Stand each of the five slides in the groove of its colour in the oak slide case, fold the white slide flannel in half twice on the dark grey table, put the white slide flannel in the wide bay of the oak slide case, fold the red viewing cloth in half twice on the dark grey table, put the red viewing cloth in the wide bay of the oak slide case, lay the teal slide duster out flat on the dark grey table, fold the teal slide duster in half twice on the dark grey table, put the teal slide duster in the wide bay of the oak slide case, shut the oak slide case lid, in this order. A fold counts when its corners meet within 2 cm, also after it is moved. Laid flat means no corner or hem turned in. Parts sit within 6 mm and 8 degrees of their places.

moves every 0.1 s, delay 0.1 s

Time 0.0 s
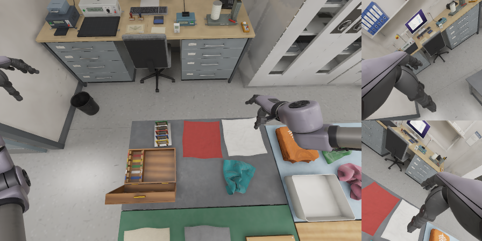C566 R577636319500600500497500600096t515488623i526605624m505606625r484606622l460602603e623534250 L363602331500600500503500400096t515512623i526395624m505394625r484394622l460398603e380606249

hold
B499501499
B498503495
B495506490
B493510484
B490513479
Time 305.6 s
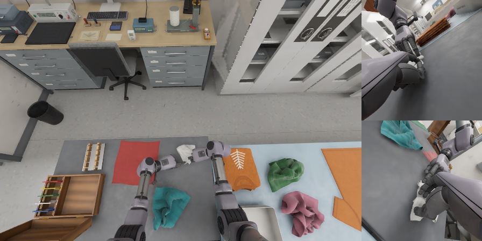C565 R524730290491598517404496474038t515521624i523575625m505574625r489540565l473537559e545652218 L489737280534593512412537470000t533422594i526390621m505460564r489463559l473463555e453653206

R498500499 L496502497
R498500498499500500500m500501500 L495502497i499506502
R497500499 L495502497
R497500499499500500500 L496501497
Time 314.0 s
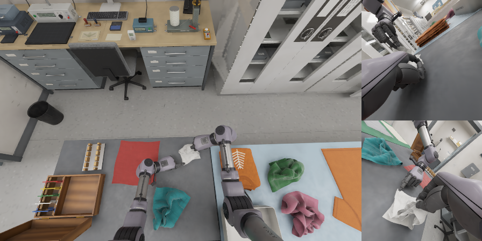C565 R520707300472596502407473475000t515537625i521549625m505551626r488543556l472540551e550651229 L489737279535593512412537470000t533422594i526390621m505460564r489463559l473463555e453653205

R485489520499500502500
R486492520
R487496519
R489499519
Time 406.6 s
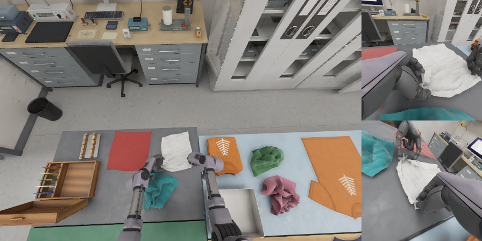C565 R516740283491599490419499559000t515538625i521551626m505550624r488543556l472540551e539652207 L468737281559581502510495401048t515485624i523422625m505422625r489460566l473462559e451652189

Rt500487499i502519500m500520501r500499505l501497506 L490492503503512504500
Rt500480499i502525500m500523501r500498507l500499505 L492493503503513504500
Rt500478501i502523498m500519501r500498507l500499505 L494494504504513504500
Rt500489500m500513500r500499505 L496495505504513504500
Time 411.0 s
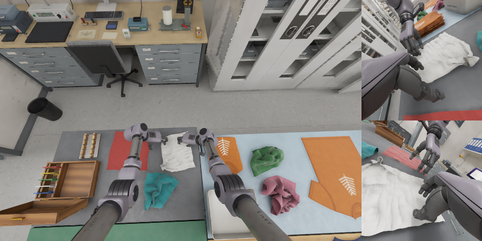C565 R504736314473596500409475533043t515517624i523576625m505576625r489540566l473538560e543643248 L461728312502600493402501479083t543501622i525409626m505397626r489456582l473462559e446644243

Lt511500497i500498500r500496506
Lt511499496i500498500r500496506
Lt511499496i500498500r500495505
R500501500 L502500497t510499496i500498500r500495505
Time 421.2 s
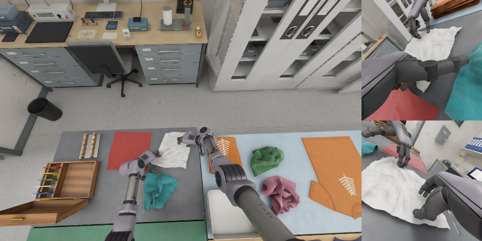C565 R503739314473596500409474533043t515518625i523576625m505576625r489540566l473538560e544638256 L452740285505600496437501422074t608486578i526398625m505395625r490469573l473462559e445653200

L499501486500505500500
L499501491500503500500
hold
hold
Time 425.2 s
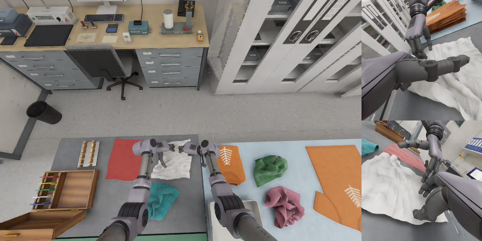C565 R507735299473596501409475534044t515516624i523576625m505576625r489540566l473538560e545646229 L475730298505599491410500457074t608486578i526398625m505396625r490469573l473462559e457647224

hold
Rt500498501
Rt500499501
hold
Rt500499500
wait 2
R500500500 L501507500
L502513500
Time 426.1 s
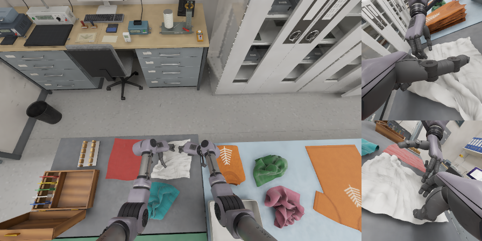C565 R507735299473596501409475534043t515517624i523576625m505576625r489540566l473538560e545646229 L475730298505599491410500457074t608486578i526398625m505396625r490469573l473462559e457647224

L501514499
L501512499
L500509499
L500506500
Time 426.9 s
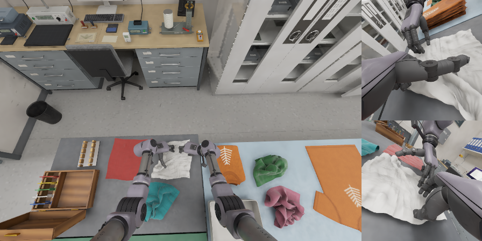C565 R508735299473596501410474534044t515517624i523576625m505576625r489540566l473538560e545646229 L474737299505599491410500457074t608486578i526398625m505396625r490469573l473462559e455646228

R504500500 L488500503
R503500500 L488501503
R504500500 L489500504
R504501500 L488500503
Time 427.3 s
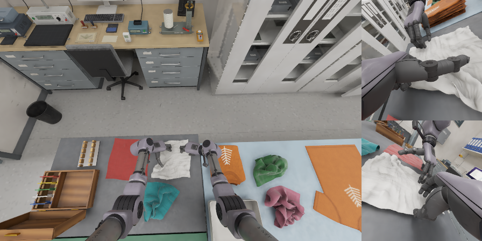C565 R509735299473596501410474534043t515518624i523576625m505576625r489540566l473538560e546647229 L469737300505599491410500457074t608486578i526398625m505395625r490469573l473462559e452646230

R504501500 L488500503
R504500500 L489500503
R504500500 L489500504
R504500500 L489501503
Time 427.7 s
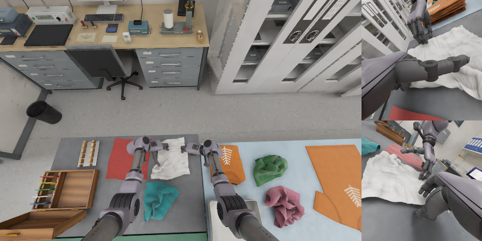C565 R511735299473596501410474534043t515518625i523576625m505576625r489540566l473538560e547647229 L464737302505599491410500457074t608486578i526398625m505396625r490469573l473462559e448645232

R503500500 L488500503
R504500500 L488500503
R504500500 L489500503
R504500500 L489500504
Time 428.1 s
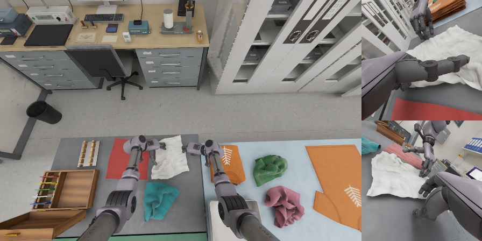C565 R513735299473596501410474534043t515518625i523576625m505576625r489540566l473538560e549647229 L460737303505599491410500457074t608486578i526398625m505396625r490469573l473462559e445645234

R504500500 L489501504
R503500500 L489500503
R502500500 L493500501
R501500500
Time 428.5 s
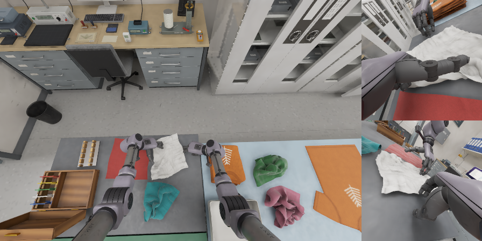C565 R514735299473596501410474534043t515518625i523576625m505576625r489540566l473538560e550647229 L454737305505599491410500457074t608486578i526398625m505396625r490469573l473462559e442644237

hold
hold
R499497500501502499500
R498493500501504499500
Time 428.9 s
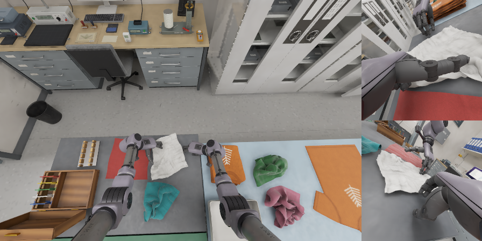C565 R515735299473596501410474534043t515518625i523576625m505576625r489540566l473538560e550647229 L454737305505599491410500457074t608486578i526398625m505396625r490469573l473462559e442644237

R497491500501505499500
R497491502502506499500
R496492505503507498500
R496494506502508498500
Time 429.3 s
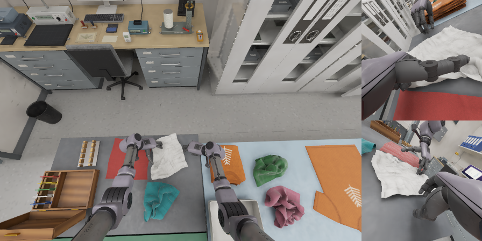C565 R514732300475597505412475540043t515518625i523576625m505576625r489540566l473538560e548648223 L454737305505599491410500457074t608486578i526398625m505396625r490469573l473462559e442644237

R495495507502507499500
R495495508502506499500
R495496509502506498500
R495498508502505499500
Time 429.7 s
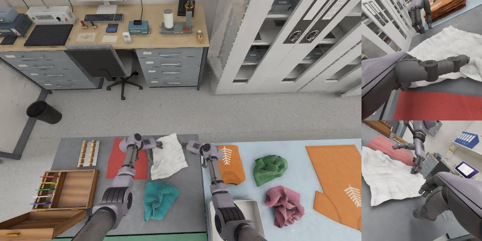C565 R512729303478597510416476548043t515518625i523576625m505576625r489540566l473538560e544648219 L454737305505599491410500457074t608486578i526398625m505396625r490469573l473462559e442644237

R497499505
hold
hold
hold
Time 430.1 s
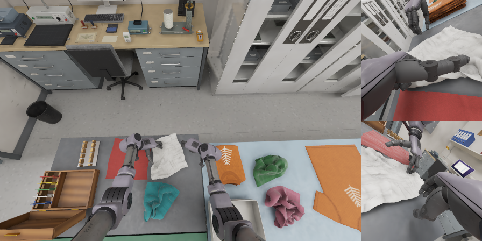C565 R511728306479597513418476552043t515518625i523576625m505576625r489540566l473538560e542648219 L454737305505599491410500457074t608486578i526398625m505396625r490469573l473462559e442644237

Ri500501500
Rt515506500i501512500m500505501r500500501
Rt540526493i503533496m500517503r500501518l500499506
Rt550547478i506554482m500551495r499523546l499507528
Rt534562462i505547477m500566479r494574546l492543543
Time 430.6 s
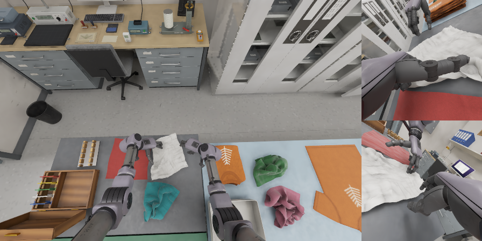C565 R511729305479597513418476551047t546533622i525600624m505589628r489539579l473536564e542648219 L454737305505599491410500457074t608486578i526398625m505396625r490469573l473462559e442644237

Rt498562457i503527482m500553474r491599511l484579521
Rt483541471i501510491r493576483l484574494
Rt490514491i501507493m500504496r498524488l493534487
Rt496500502i500501499m500491508r500502498l498507494
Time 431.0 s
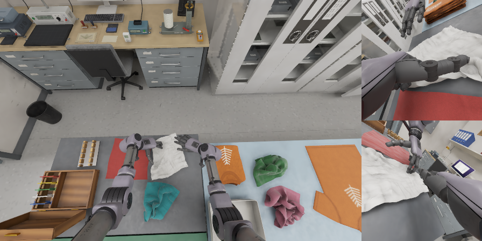C565 R511729305479597513418476551029t559602575i530639602m505652604r481639603l457616592e542648219 L454737305505599491410500457074t608486578i526398625m505396625r490469573l473462559e442644237

Rt497492510i499493507m500444523r502477514l502493505
Rt489486514i497478517m500401498r507425509l509457513
Rt481482514i497474518m500407455r508404470l516424490
Rt480487508m500450443r505433443l513433458
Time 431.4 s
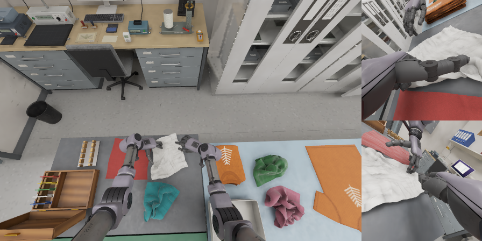C565 R511729305479597513418476551000t551591588i528625613m505566617r486581620l464586604e542648219 L454737305505599491410500457074t608486578i526398625m505396625r490469573l473462559e442644237

Rt487493502i499490505m500489465r501477451l506468456
Rt495495503i500495502l500496474
Rt497496502m500500494r500500494
R500501500t498497501m500501495r500501496l500500496
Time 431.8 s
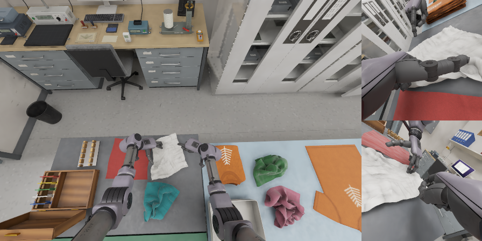C565 R511729305479597513418476551000t535580594i526610621m505539568r489536562l473536557e542648219 L454737305505599491410500457074t608486578i526398625m505396625r490469573l473462559e442644237

R499505500l500500498
R499510500500501499500
R499512500
R499513500500500500500
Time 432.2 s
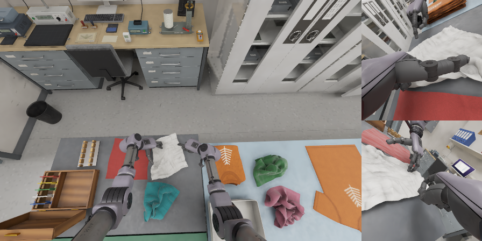C565 R511731306480597513418476552000t533578594i526610621m505540564r489537559l473536554e542648221 L454737305505599491410500457074t608486578i526398625m505396625r490469573l473462559e442644237

R500514500
R501514500
R500513500
R500511500
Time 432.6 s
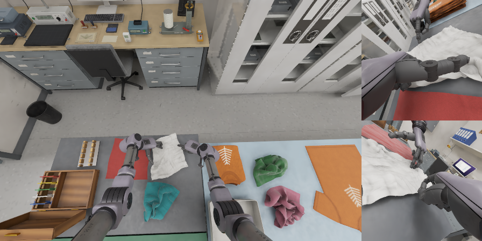C565 R511737305480597513418476552000t533578594i526610621m505540564r489537559l473536554e544647225 L454737305505599491410500457074t608486578i526398625m505396625r490469573l473462559e442644237

R500509500
R501508499
R501507500
R500505500
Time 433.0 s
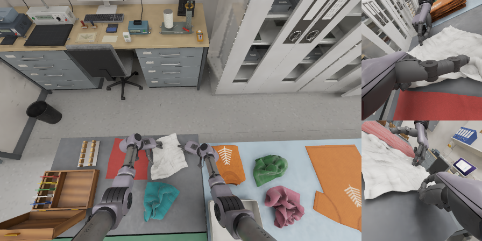C565 R511741305480597513418476552000t533578594i526610621m505540564r489537559l473536554e545646229 L454737305505599491410500457074t608486578i526398625m505396625r490469573l473462559e442644237

R500503500
R500503500
hold
hold
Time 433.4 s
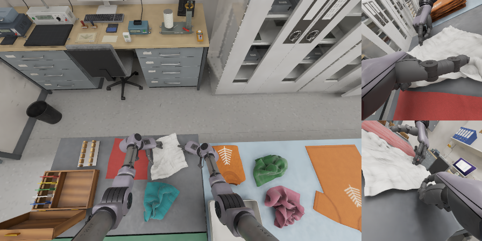C565 R511743306479597513418476552000t533578594i527612620m505540564r489537559l473536554e545646231 L454737305505599491410500457074t608486578i526398625m505396625r490469573l473462559e442644237

hold
Ri500497502
R500502499
R504502497 L499500501
R508502495i500495502
R511502494 L499500501
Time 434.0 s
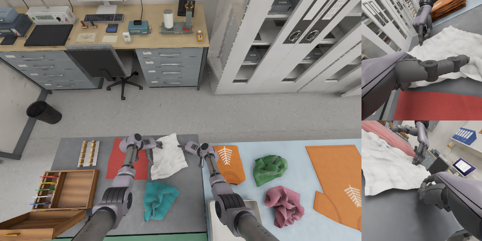C565 R511743306479597513418475552000t533578594i527613621m505540564r489537559l473536554e546646231 L454737305505599491410500457074t608486578i526398625m505396625r490469573l473462559e442644237

R512502494i499494502 L500500501
R513502494i499493502 L499500502
R512502494
R512502494i499492502 L499500501
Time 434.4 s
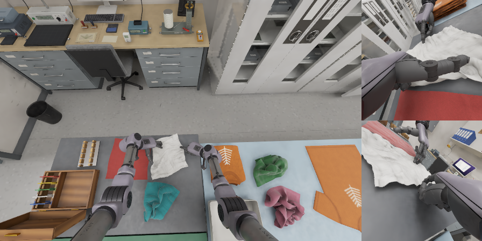C565 R516743303479597513418475552000t533578594i527613620m505540564r489537559l473536554e548647228 L453737305505599491410500457074t608486578i526398625m505395625r490469573l473462559e441643238

R512502494i499493502
R513502494 L500501501
R513502494 L500501501
R512502494i499493503 L499500501
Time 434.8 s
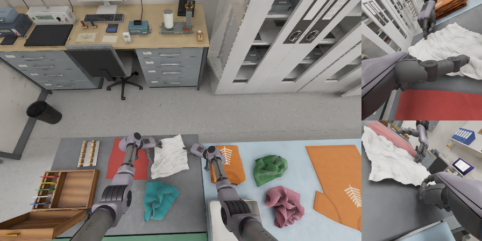C565 R520742302479597513418475552000t533578594i527611621m505540564r489537559l473536554e551648225 L453737306505599491410500457074t608486578i526398625m505396625r490469573l473462559e441643239

R512502494
R512502494 L499500501
R513503493
R512503494 L499501501
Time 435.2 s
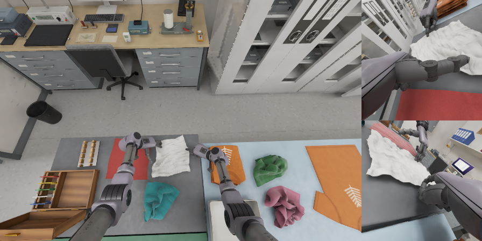C565 R525742300479597513418475552000t533578594i527611621m505540564r489537559l473536554e554649223 L453737306505599491410500457074t608486578i526398625m505396625r490469573l473462559e441642239

R512502494 L499501501
R512502493i499492503
R512503493 L499500501
R513503494 L499500501
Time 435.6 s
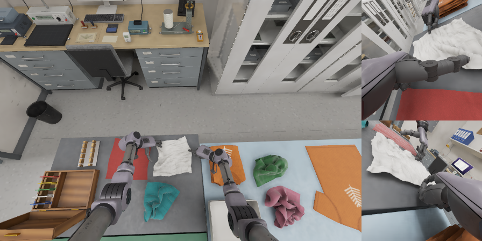C565 R530742298479597514418475552000t533578594i527611621m505540564r489537559l473536554e557649220 L452737307505599491410500457074t608486578i526398625m505395625r490469573l473462559e441642240

R513502494 L499500502
Ri499490503
hold
R501503498
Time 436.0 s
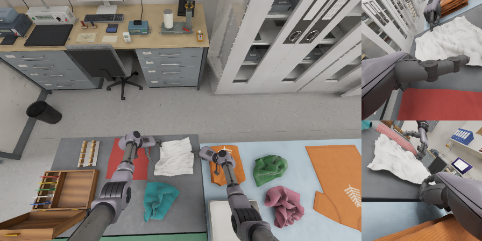C565 R534742296479597514418475552000t533578594i527611621m505540564r489537559l473536554e560649219 L452737308505599491410500457074t608486578i526397625m505395625r490469573l473462559e441642241

Ri499492502 L500501499
hold
hold
L495501501
L490501502
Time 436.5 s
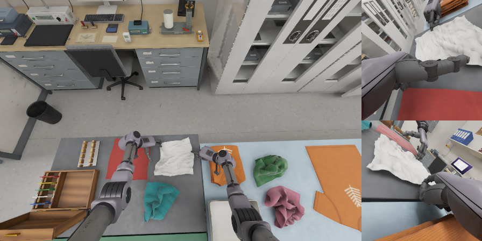C565 R534742296479597514418475552000t533578594i526610621m505540564r489537559l473536554e560649219 L452737308505599491410500457074t608486578i526397625m505396625r490469573l473462559e441642241

L486500504
L486500504
L487500504
Ri499493503 L488500504
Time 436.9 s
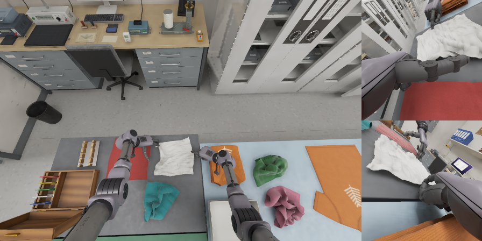C565 R534742296479597514418475552000t533578594i526609621m505540564r489537559l473536554e560649219 L447737309505599491410500457075t608486578i526397625m505394625r490469573l473462559e437639245

L487501504
Ri499493503 L488500504
L491495501
Ri499493502 L496489496
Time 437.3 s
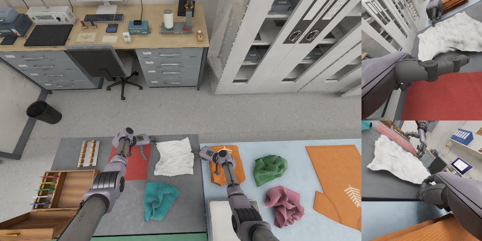C565 R534742296479597514418475552000t533578594i526610622m505540564r489537559l473536554e560649219 L442737311505599491410501457075t608486578i526397625m505395625r490469573l473462559e434636251

L505484485
L514481477
Ri499494502 L527484470500501500500
Ri499494502 L538488467
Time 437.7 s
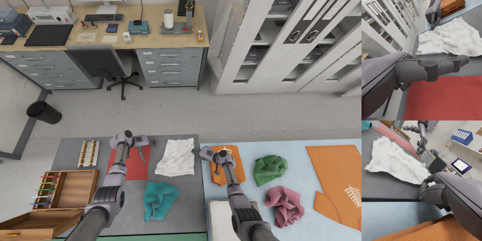C565 R534742296478597514418474552000t533578594i526609622m505540564r489537559l473536554e560649219 L443730306504599491410500457074t608486578i526397625m505396625r490469573l473462559e435644235

Ri500495502 L543494467
R501503498 L540498472
L525499484
L509500494
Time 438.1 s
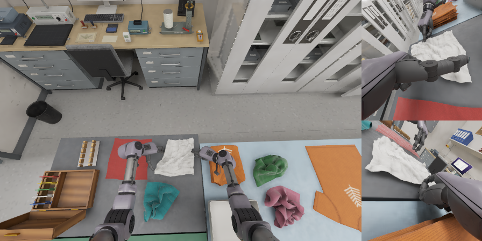C565 R534742296479597514418475552000t533578594i526610621m505540564r489537559l473536554e560649219 L459727293504599491409500458074t608486578i526397625m505396625r490469573l473462559e446649217

Ri499494502
hold
Lt491506513i500502501m500503500r499491493
L502500502499499500500t466517533i500499500m500499500
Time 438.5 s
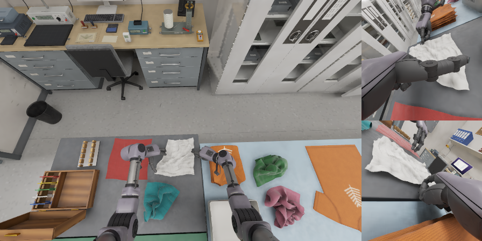C565 R534742296479597514418475552000t533578594i526610622m505540564r489537559l473536554e560649219 L462727291504599491409500458074t608486578i526397625m505396625r490469573l473462559e448649215

Ri500494501 L503500504499498500500t436522541i500498500
L504499505499498500500t425517529r500498499
L504499505498498500500
L505499507498498500500
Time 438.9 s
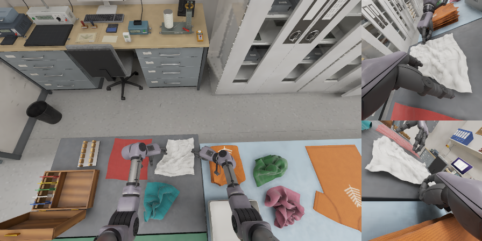C565 R534742296479597514418475552000t533578594i526609621m505540564r489537559l473536554e560649219 L463727293505599490410499456096t545509621i526396625m505396626r489460566l473462559e449649217

Ri500495502 L506500508498498501500t488500500
L506500507498497501500
L506499507498497500500
L506499508498497500500
